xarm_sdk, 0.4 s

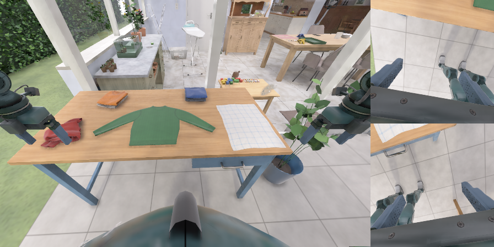R 403 -449 1093, 1 0 -100, 0 -100 0, 110. L 401 447 1093, 0 0 -100, -1 -100 0, 110. Base. Head 0 43. Camera 112 0 1437, 73 0 -68, 0 -100 0
right.set_servo_cartesian([402.7, -449.4, 1093.5, 179.8, -0.4, 0.0])
right.set_gripper_position(850)
left.set_servo_cartesian([400.6, 447.1, 1093.5, 179.9, -0.2, -0.4])
left.set_gripper_position(850)
base.move(0.0, 0.0, 0.0)
head.move(0.1, 42.9)

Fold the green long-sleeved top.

right.set_servo_cartesian([403.0, -449.6, 1093.3, 179.9, -0.4, 0.0])
left.set_servo_cartesian([400.9, 446.9, 1093.4, 179.9, -0.2, -0.4])
base.move(12.1, 66.6, 0.1)
head.move(0.2, 42.9)
